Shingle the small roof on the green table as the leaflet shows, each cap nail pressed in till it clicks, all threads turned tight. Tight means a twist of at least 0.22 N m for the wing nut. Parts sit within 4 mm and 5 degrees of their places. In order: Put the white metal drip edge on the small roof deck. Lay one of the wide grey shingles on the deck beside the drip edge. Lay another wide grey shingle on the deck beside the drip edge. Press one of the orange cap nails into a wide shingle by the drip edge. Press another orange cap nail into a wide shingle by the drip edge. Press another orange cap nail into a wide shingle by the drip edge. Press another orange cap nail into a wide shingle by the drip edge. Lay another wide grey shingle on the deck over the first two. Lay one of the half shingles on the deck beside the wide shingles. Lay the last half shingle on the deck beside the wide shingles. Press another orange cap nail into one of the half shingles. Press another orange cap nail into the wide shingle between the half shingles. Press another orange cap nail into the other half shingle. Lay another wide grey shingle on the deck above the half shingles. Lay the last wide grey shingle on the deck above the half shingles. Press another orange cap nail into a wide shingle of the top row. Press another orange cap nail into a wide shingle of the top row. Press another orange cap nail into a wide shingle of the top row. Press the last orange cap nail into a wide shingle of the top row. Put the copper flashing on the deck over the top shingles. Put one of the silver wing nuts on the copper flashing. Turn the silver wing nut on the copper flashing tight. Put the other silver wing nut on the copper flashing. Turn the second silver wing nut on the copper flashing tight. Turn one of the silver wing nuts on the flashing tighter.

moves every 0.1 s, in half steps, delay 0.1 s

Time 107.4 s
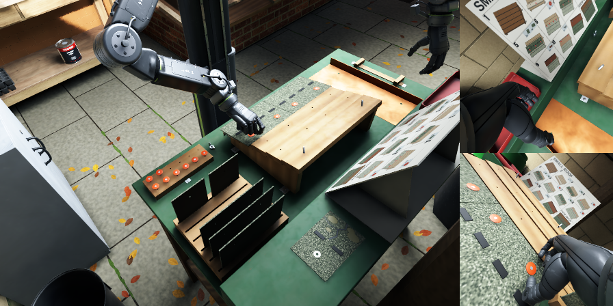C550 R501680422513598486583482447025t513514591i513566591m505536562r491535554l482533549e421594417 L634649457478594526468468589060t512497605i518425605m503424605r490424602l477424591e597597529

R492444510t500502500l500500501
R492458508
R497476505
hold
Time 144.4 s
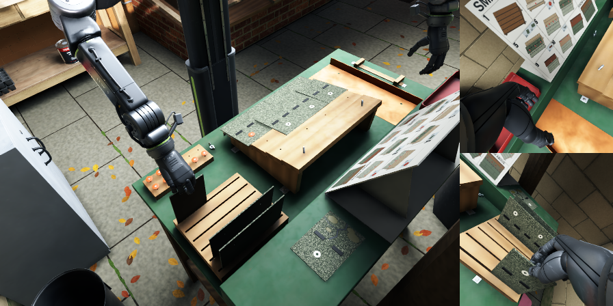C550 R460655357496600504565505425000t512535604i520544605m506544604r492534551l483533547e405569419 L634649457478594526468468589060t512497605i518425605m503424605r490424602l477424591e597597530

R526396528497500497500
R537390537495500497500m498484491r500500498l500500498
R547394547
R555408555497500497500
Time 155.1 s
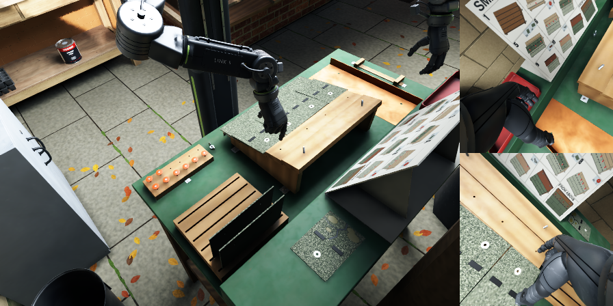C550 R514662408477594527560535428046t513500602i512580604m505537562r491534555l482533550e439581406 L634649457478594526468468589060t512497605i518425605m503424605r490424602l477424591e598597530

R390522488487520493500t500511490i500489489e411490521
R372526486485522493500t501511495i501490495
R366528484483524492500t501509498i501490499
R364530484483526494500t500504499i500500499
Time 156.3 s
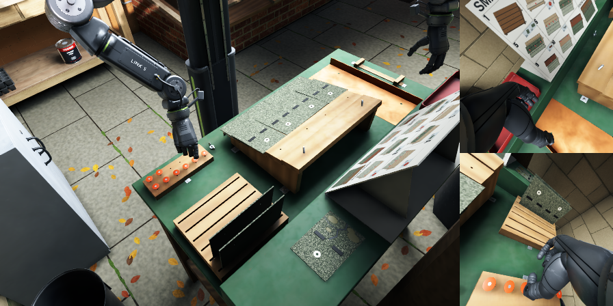C550 R451677398498600506528507404016t514520590i514560591m505536562r492534555l482533550e399572425 L634649457478594526468468589060t512497605i518425605m503424605r490424602l477424591e597597529

R378542487489516495500t501500500i500499500m500501500r499500500l500501500
R392550488i500501500l500500501
R418550492t500499500i500502501m500500501l500500501
R450542495r500500501
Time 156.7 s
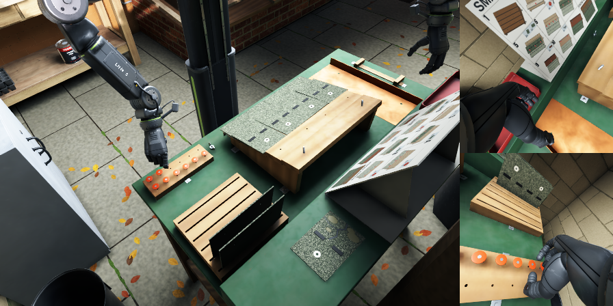C550 R431685395500600501520501402015t514520590i514559591m505537562r491534555l482533550e398573426 L634649457478594526468468589060t512497605i518425605m503424605r490424602l477424591e597597529

R473528500
hold
hold
hold
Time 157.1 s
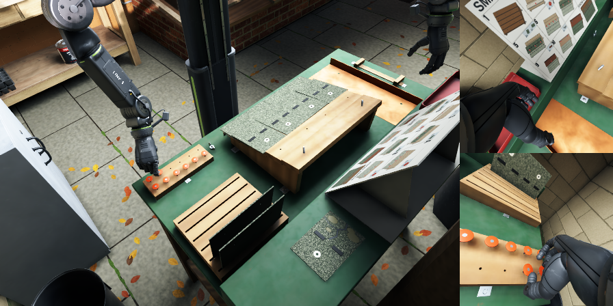C550 R426689395500600501519501402016t514520590i514559592m505537562r492534555l482533550e399575426 L634649457478594526468468589060t512497605i518425605m503424605r490424602l477424591e597597529

hold
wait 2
R502500500
hold
hold
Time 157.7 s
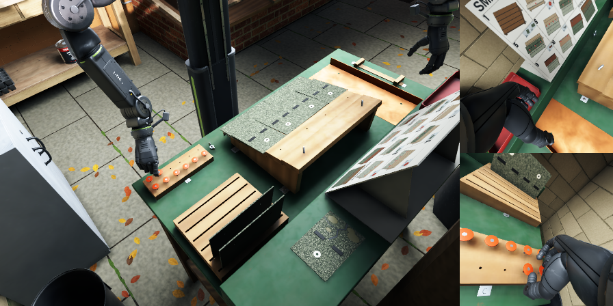C550 R427690394500600500519500402016t514520590i514559592m505537562r492534555l482533550e399575426 L634649457478594526468468589060t512497605i518425605m503424605r490424602l477424591e597597529

hold
R500502502
R500508502
R500518502
R502526502498502500500
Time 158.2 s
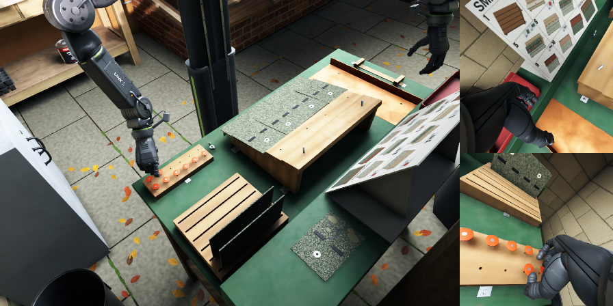C550 R427691394500600500519500402016t514520590i514559592m505537562r492534555l482533550e400576425 L634649457478594526468468589060t512497605i518425605m503424605r490424602l477424591e597597529

R500524502e519522488
R499520504
R500510502
hold
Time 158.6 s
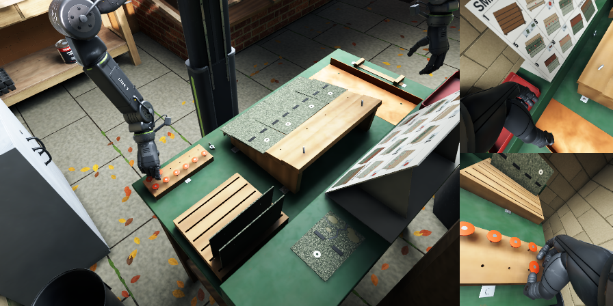C550 R427695394500600500519500402016t514520590i514559592m505537562r492534555l482533550e402580424 L634649457478594526468468589060t512497605i518425605m503424605r490424602l477424591e597597529

hold
Rt500502500i500497500
Rt500505500i500495500
Ri500495500
Ri501495500
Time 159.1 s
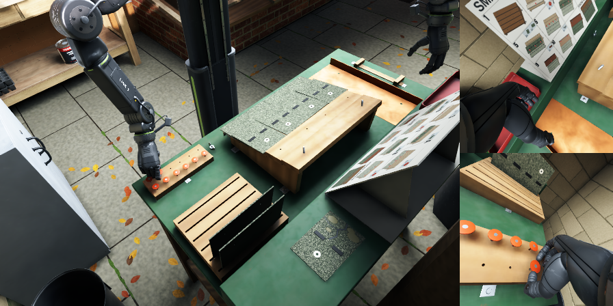C550 R427695394500600500518500402010t514523590i514555592m505537562r492534555l482533550e402580424 L634649457478594526468468589060t512497605i518425605m503424605r490424602l477424591e597597529

hold
Rt500499500i500498499
Rt500501499i500497498m500500498r500500498l500500498
Rm500500497l501500498
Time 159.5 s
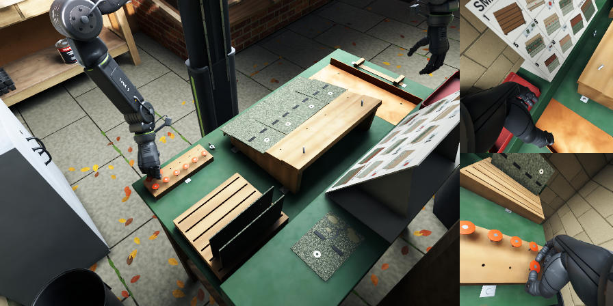C550 R427695394500600500518500402010t514523590i515553591m505537562r492534555l482533550e402580424 L634649457478594526468468589060t512497605i518425605m503424605r490424602l477424591e597597529

R500498502t501504499i501496499r500500497
R500490502m500500497l501500498
R500480502r500500498
R502460502t500504499i500496499m500500497r500500498l500500498
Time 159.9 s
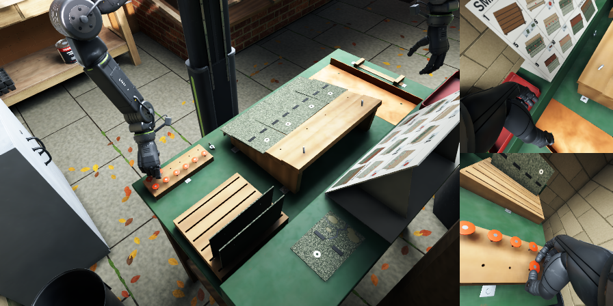C550 R427694394500600500518500402008t515524590i515552591m505537558r492534552l483533547e402579424 L634649457478594526468468589060t512497605i518425605m503424605r490424602l477424591e597597529

R509442506r500500498l500500498
R531428517500496500500
R557424529500492500500
R585436544498482500500m500501499r500501499l500501499
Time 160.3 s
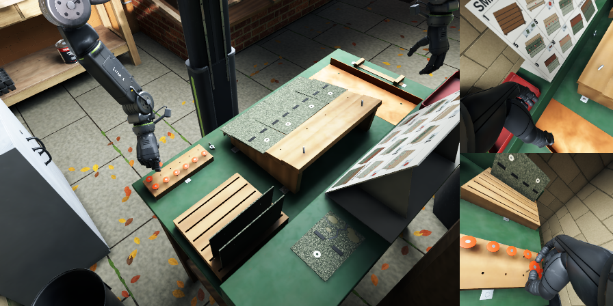C550 R433682397500600499521500402008t514524591i515552592m505537556r492534550l482533545e397571427 L634649457478594526468468589060t512497605i518425605m503424605r490424602l477424591e597597529

R603454552496474499500
R616472557496468499500
R622480558496464499500
R624486561496462499500t501504498r500501499
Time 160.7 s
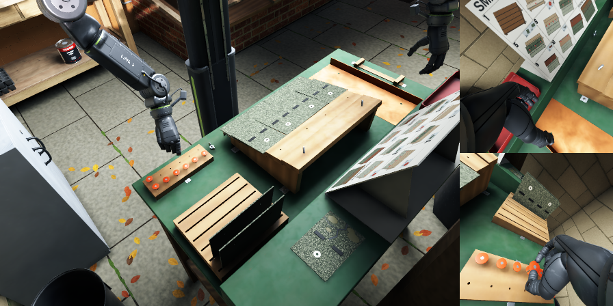C550 R452676406500600497539497408008t514524591i515552592m505538555r492534550l482534545e398572426 L634649457478594526468468589060t512497605i518425605m503424605r490424602l477424591e597597529

R621486562494460501500
R621486562494460501500
R621486562494462499500e555546467
R622486560494462499500
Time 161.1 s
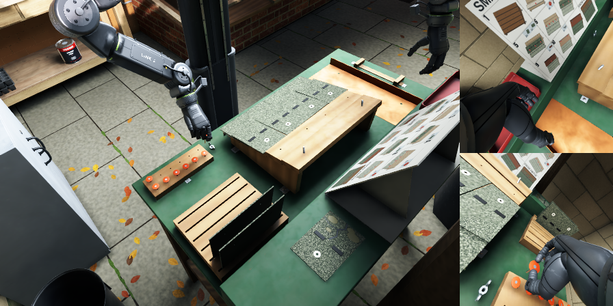C550 R470675415500600494556495418008t515524590i515552592m505538555r492535549l482534545e405579421 L634649457478594526468468589060t512497605i518425605m503424605r490424602l477424591e597597529

R624486561494462499500
R622488560494462499500
R622486560496462499500
R622486560496460499500e591542471
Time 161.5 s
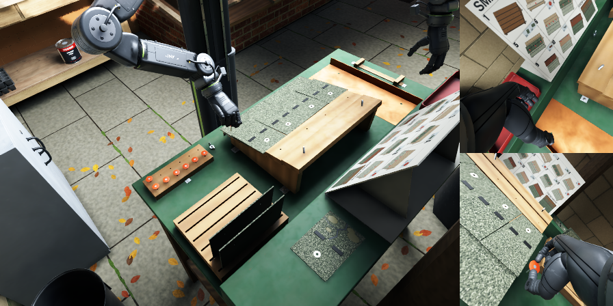C550 R491673425502600491573492432008t515524590i515552592m505538555r492535549l482534545e417588416 L634649457478594526468468589060t512497605i518425605m503424605r490424602l477424591e597597529

R622486560494460499500e600540473
R622486560494460501500e608536477
R621486562494462501500e611534482
R621486562496462499500e614526487
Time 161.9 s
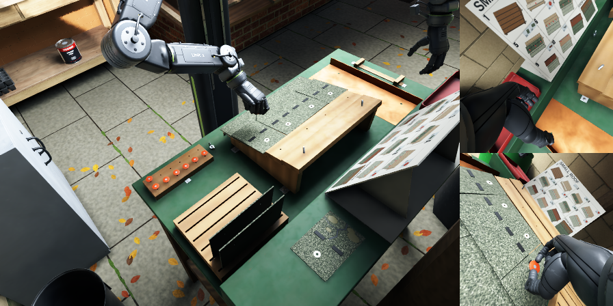C550 R515670436505599488588490454008t515524590i515552592m505538555r492535549l482534545e434594412 L634649457478594526468468589060t512497605i518425605m503424605r490424602l477424591e597597529

R620486560496462499500
R620486560494462499500
R620486560494462499500e618510504
R622484560494462499500e621502509
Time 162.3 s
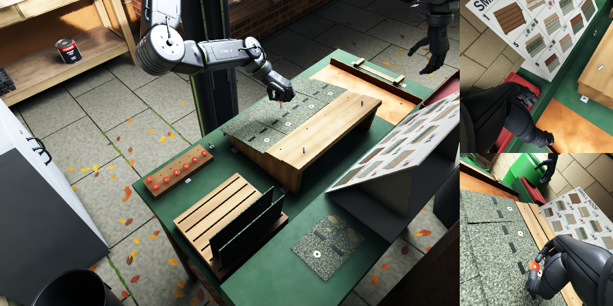C550 R535668446507599487596489475008t515524590i515552592m505538555r492535549l482534545e454598412 L634649457478594526468468589060t512497605i518425605m503424605r490424602l477424591e597597530

R622484560496460499500e622494513
R620484560496460499500e621486519
R618486559494462499500
R614492556494466499500
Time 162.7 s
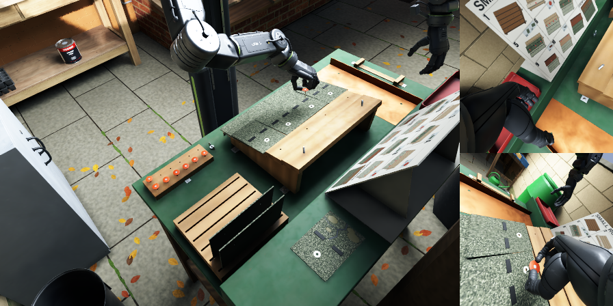C550 R554667455510598486599489495008t515524590i515553592m505538555r492535549l482534545e475596415 L634649457478594526468468589060t512497605i518425605m503424605r490424602l477424591e597597530

R607500551496470499500
R588512538498478500500
R566520527498486500500e561502538
R538522513e537506527
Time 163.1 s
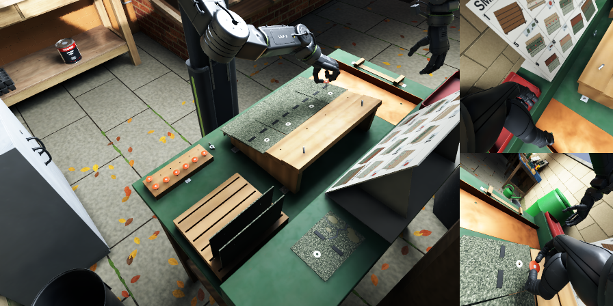C550 R570668462512598485599490510008t515524590i515553592m505538555r492535549l482534545e489596422 L634649457478594526468468589060t512497605i518425605m503424605r490424602l477424591e597597530

R518518504e519508517
R504512501e506506508
hold
hold
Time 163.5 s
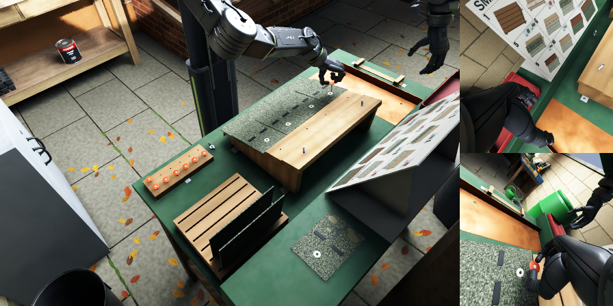C550 R573671463512598485599489511008t515524590i515553592m505538555r492535549l482534545e492597424 L634649457478594526468468589060t512497605i518425605m503424605r490424602l477424591e598597530

hold
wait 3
R494498499
hold
hold
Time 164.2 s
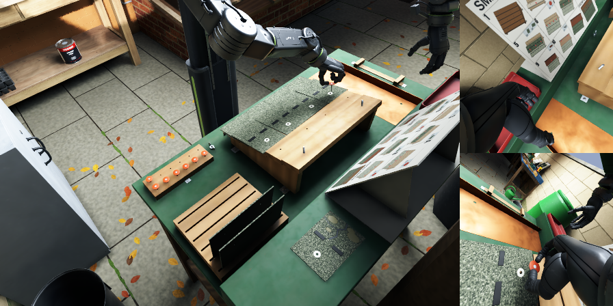C550 R573671463512598485599489511008t515524590i515553592m505538555r492535549l482534545e491597424 L634649457478594526468468589060t512497605i518425605m503424605r490424602l477424591e597597530

Rt499503499i501495498
hold
hold
R496500501504500499500
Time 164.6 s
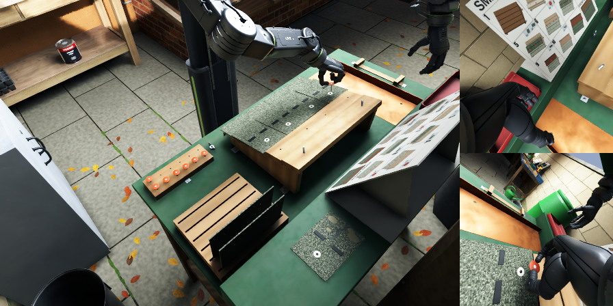C550 R573671463512598485599489510008t514524591i515552592m505538555r492535549l482534545e491597424 L634649457478594526468468589060t512497605i518425605m503424605r490424602l477424591e597597530

R494502501509498496500
R492504500513496495500
R491506502518496494500
R494508501516496493500
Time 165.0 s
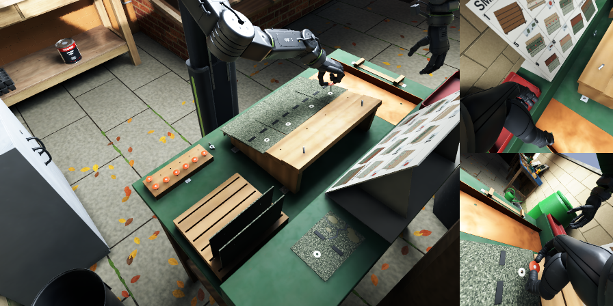C550 R572671463514599490599487511008t514524591i515552592m505538555r492535549l482534545e489598423 L634649457478594526468468589060t512497605i518425605m503424605r490424602l477424591e597597530

R496510499
R498512500
R498512498
R498510500
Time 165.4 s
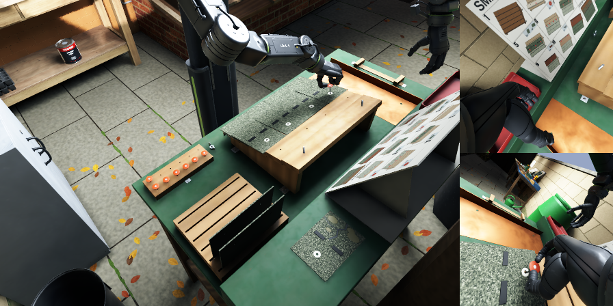C550 R572673463516599496598484512008t514524591i515552592m505538555r492535549l482534545e487600423 L634649457478594526468468589060t512497605i518425605m503424605r490424602l477424591e597597530

R498510500
R498508500
R498508500
R498504500
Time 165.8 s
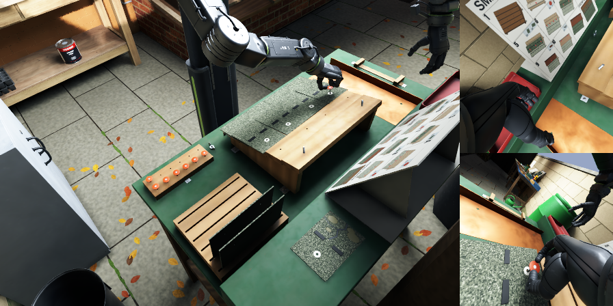C550 R572675463517599496598484512008t514524591i515552592m505538555r492535549l482534545e487601424 L634649457478594526468468589060t512497605i518425605m503424605r490424602l477424591e597597530

hold
hold
R498508500496502501500t501505498
R500518498491502504500m500499501r500500501
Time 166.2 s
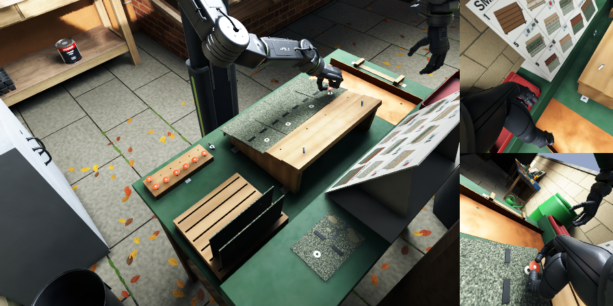C550 R573676463516599495598484511008t514524591i515552592m505538555r492535549l482534545e487602424 L634649457478594526468468589060t512497605i518425605m503424605r490424602l477424591e597597530

R500526498487502505500m500499502l500500501
R501532496484502507500r500499502
R501532496487502505500m500500502l500500502
R501532494491502504500t500504499
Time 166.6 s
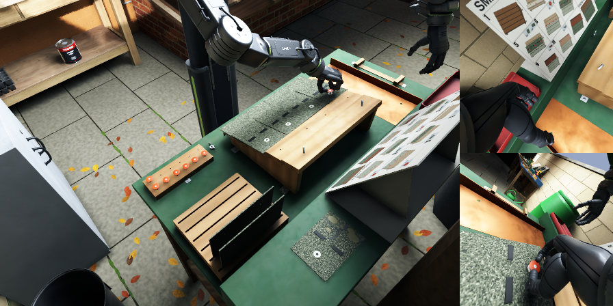C550 R573680463513598487599488512008t514525590i515553591m505537557r492534551l482534546e490603427 L634649457478594526468468589060t512497605i518425605m503424605r490424602l477424591e597597529

R499530494r500500501
R499522496m500500501
Rr500500501l501499501
Rm500500501
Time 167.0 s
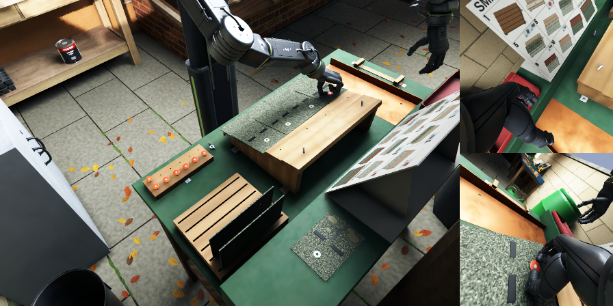C550 R573681462513598487599488511008t514524589i515553590m505537559r492534552l482533548e491604428 L634649457478594526468468589060t512497605i518425605m503424605r490424602l477424591e597597529

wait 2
R497508497t500502500i500497500
R496502499t500500501i500499500e504494499
R496500499t500499500i500501500
R496498499t500498500i500502500
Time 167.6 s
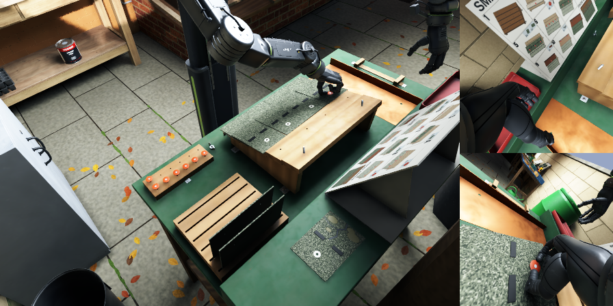C550 R573681462513598487599489511008t514525590i515553591m505537559r492534552l482533548e491603427 L634649457478594526468468589060t512497605i518425605m503424605r490424602l477424591e597597529

Rt500496501i500503500
R496496501t499496501i499504500
R496490501t499491502i498510501m500500501r500500501l500500501
R494482501t499490502i498511501m500500502r500500502
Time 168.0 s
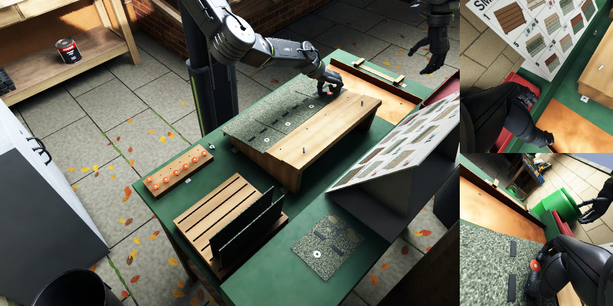C550 R573681462512598486599489511011t514522590i515555590m505537559r492534552l482533548e491603427 L634649457478594526468468589060t512497605i518425605m503424605r490424602l477424591e597597530

R486468499500504500500t499491501i498512501m500500503
R471458493500508500500t501500500i499504501r500500502l500500501
R441466481502516500500t501505499i501496500l500500501
R413478466502524498500t501506499i501494500l500500501e428498457
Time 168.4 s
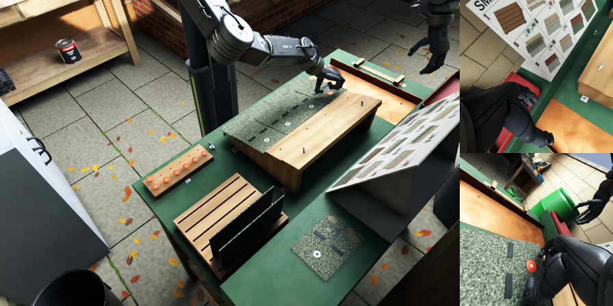C550 R569675461512598486599489507022t514515591i513564592m505537562r492534555l482533549e487601423 L634649457478594526468468589060t512497605i518425605m503424605r490424602l477424591e597597530

R390492453504530499500
R379500444504534499500t500502500
R376504441506536501500
R376506441506536501500e387502475
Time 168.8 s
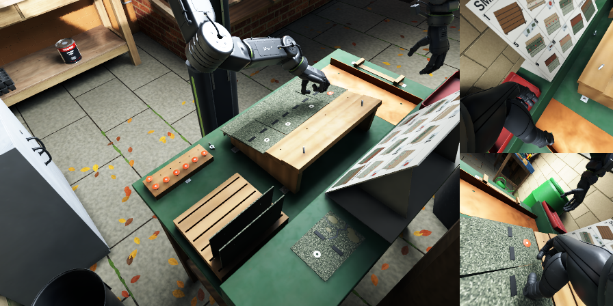C550 R553674454510599486599488491016t514519590i514560592m505537562r492534555l482533550e469602417 L634649457478594526468468589060t512497605i518425605m503424605r490424602l477424591e598597530

R376506441506538501500e388494479
R376506441504538501500e387490485
R374508441504538501500e385486491
R374508441504536501500e386480497
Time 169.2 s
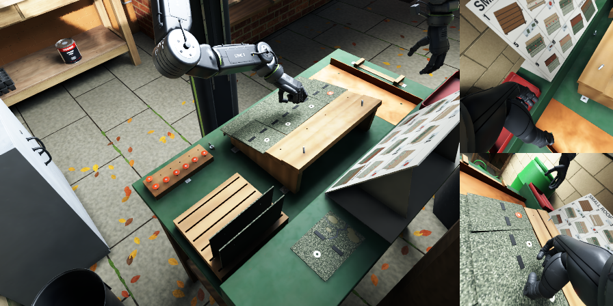C550 R532675444507599488595489470016t514520590i514560592m505537562r492534555l482533550e450601414 L634649457478594526468468589060t512497605i518425605m503424605r490424602l477424591e597597530

R374508441506536501500e387474501
R374506441506536501500e392468506
R376506441504536501500e395464509
R376506441504536501500e403460513
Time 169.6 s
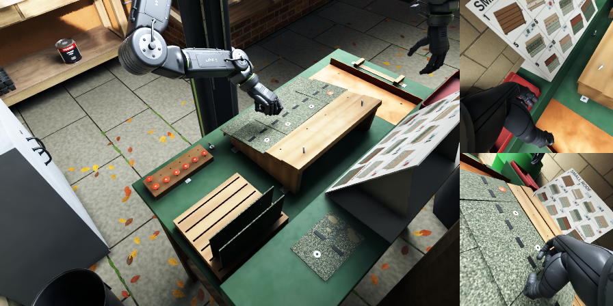C550 R511676433505599490586491450016t514520590i514560592m505537562r492534555l482533550e431596414 L634649457478594526468468589060t512497605i518425605m503424605r490424602l477424591e597597529

R378506442504536499500e408456516
R378506442504536499500
R378506442504536501500
R376506441506536501500
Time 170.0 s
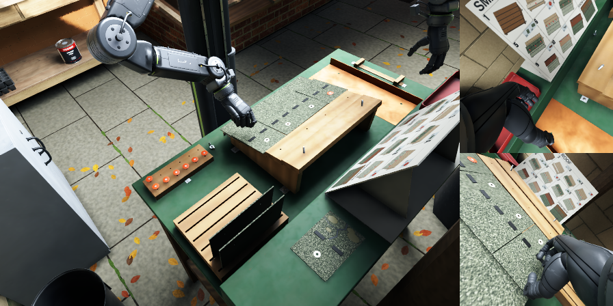C550 R488677422503600492572493431016t514520590i514560592m505537562r492534555l482533550e415588417 L634649457478594526468468589060t512497605i518425605m503424605r490424602l477424591e597597529

R376504441506538501500
R378504442504538501500
R378504442504536501500
R378504442504536501500
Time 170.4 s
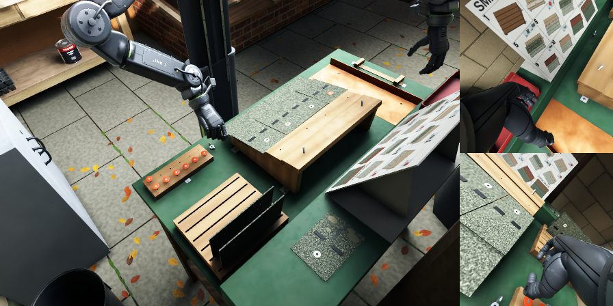C550 R467678412501600495555495417016t514520590i514560592m505537562r492534555l482533550e404580422 L634649457478594526468468589060t512497605i518425605m503424605r490424602l477424591e597597529

R376504441504536501500
R377504444504536501500
R378504442504536501500
R377506444506536501500
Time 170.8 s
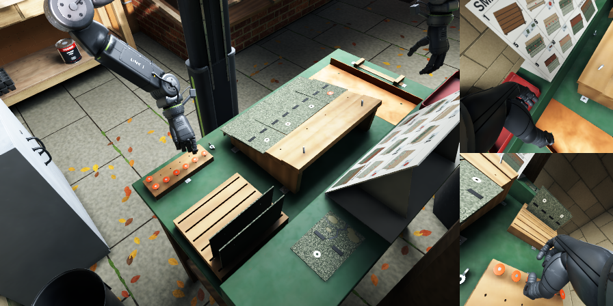C550 R449679403500600497539497408016t514520590i514560592m505537562r492534555l482533550e398572426 L634649457478594526468468589060t512497605i518425605m503424605r490424602l477424591e597597529

R379512444504532501500
R383522447504526501500
R396536452502518500500
R415544460
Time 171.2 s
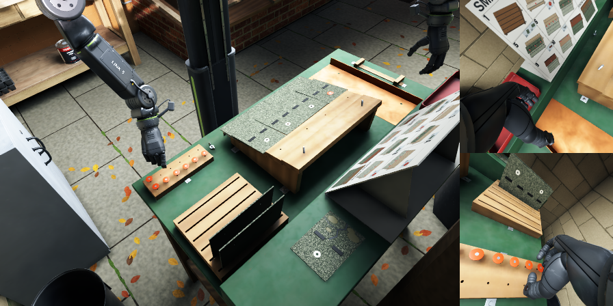C550 R429682393500600500522500402016t514520590i514560592m505537562r492534555l482533550e396570427 L634649457478594526468468589060t512497605i518425605m503424605r490424602l477424591e597597529

R442542475
R466534486
R484520496
hold
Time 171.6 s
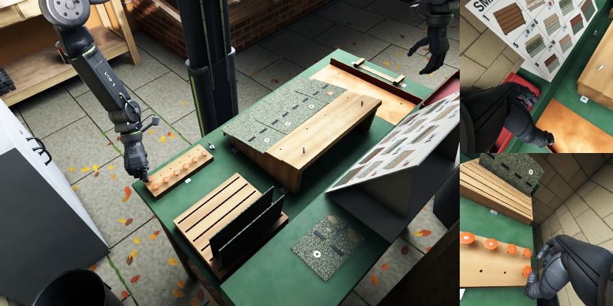C550 R419689388501600501519501402016t514520590i514560592m505537562r492534555l482533550e398575426 L634649457478594526468468589060t512497605i518425605m503424605r490424602l477424591e597597529

hold
hold
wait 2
R502498502
R503498503
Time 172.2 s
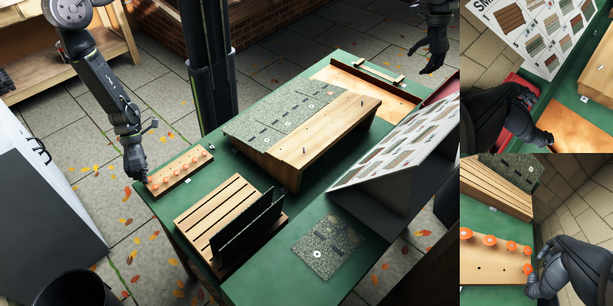C550 R419690388500600501519501402016t514520590i514560592m505537562r492534555l482533550e398575426 L634649457478594526468468589060t512497605i518425605m503424605r490424602l477424591e597597529

hold
hold
hold
R499504504
R499510504
